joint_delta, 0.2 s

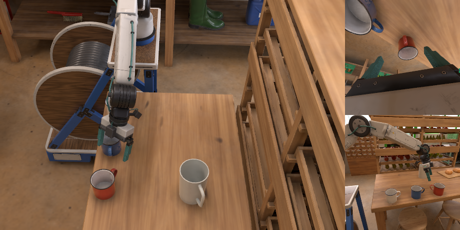R joints 89 49 67 -16 49 -136, 204 -851 915, -20 -29 -94, 83 -56 0, 110. Camera 394 -1707 2012, 2 69 -73, 100 1 3

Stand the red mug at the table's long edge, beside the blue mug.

R499470531500501501500
